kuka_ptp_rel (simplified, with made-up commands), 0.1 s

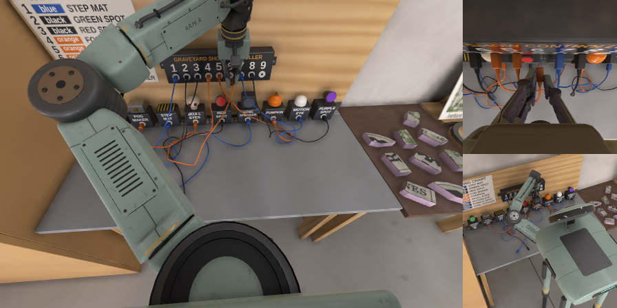R joints -45 110 74 93 -99 -95 -51, 785 -44 230, 26 0 -97, 0 -100 0, 13. Torso joints 621. Base. Head -4 52. Camera 231 -5 543, 61 -4 -79, -7 -100 0

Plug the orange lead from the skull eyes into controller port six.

PTP_REL {A1 0.19, A2 0.09, A3 -0.05, A4 -0.62, A5 0.00, A6 -0.18, A7 0.41}
GRIP(0.3)
